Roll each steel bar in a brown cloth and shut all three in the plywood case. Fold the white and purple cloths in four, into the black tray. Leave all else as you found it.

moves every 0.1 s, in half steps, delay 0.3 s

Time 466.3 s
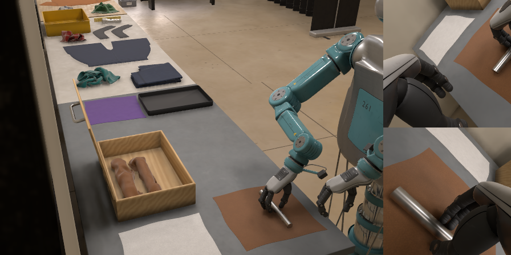C529 R567715509500600500407500462030t515525624i521569625m504570625e585661592 L597683469500600500599500513048t515484625i521422625m504421626e673644419

hold
hold
hold
hold
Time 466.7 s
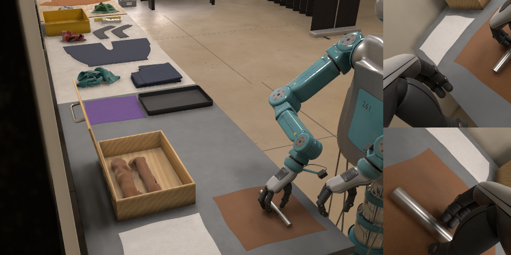C529 R567714509500600500407500462036t515521624i521572625m504573625e585661592 L597683469500600500599500513048t515484625i521422625m504421626e673644419

R500484500500502500500t500499500i500502500m500501500 L500502500
R500470500t500498500i500503500m500502500 L499504502
R499464502500502500500 L500506504
R501468503t500497500i500502500m500502500 L500508506
R501478503500502500500 L498510506
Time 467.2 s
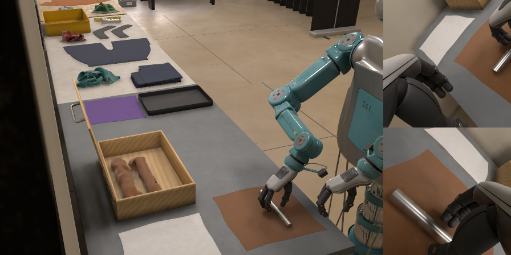C529 R567711509500600500407500463040t515520624i521574625m504574625e585660592 L597683469500600500599500513048t515484625i521422625m504421626e673644419

R503486503 L497510507
R501492507500502500500 L499512508500496500500
R504498512500502500500i500501500m500501500 L498516510500494500500
R505500519500504500500e496498516 L496522514500494500500
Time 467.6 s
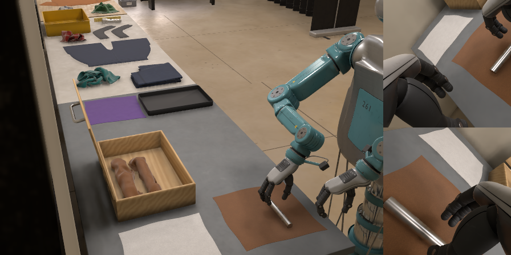C529 R567707509500600500407500464044t514517624i521576625m504576625e584659592 L597685470500600500599500513048t515484625i521422625m504421626e672645420

R506502526t501499500 L495526517499492502500
R508502534500502500500 L493530521499492502500
R511504541500502500500 L494532524499492502500
R512504548500504500500 L493538527500494500500
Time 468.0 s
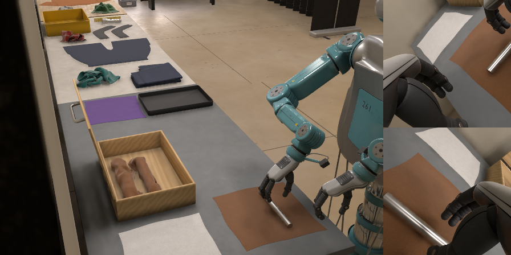C529 R568706513500600500406500466045t515517624i521577625m504577625e583659594 L596689473500600500599500517048t515484625i521422625m504421626e670648422

R512504553t500499500i500501500m500501500 L492540529500494500500
R512508559499504502500 L491544531500492500500
R512510564e506498559 L490548535499492502500
R515512567502502501500e507494561 L489552537499492502500
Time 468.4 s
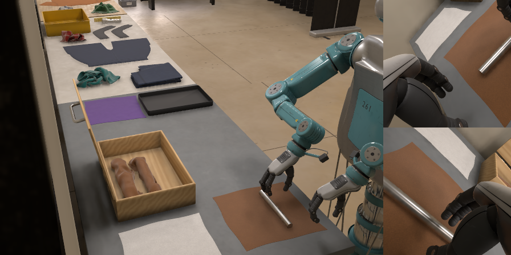C529 R570707523499600499405499468046t515516624i521577625m504577625e584660605 L594698479499600500597501523048t515484625i521422625m504421626e666657428

R514512564502502501500 L490550535499494502500
R508508542500502500500 L495530522
L499510508500498500500
R500500500
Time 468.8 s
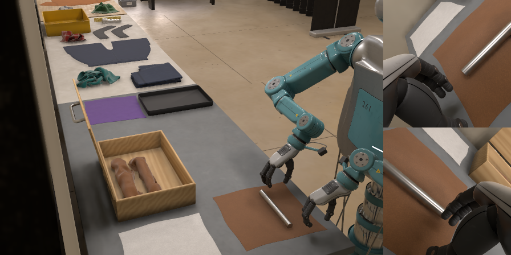C529 R573709537498600499405498470047t515516624i521578625m504578625e586660618 L592708486498600499596502528048t515484625i521422625m504421626e663665436

hold
hold
R501508503 L500508500
R501516503 L499518502
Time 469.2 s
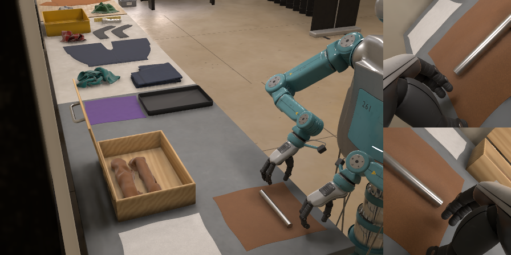C529 R573709539498600499405498470047t515516624i521578625m504578625e586660620 L592709487499600499596502529048t515484625i521422625m504421626e663666437

R500520504 L501520503
R500518504500498500500 L501518503
R501514503 L499514502
R500512500 L499512502
R500510500 L500510500
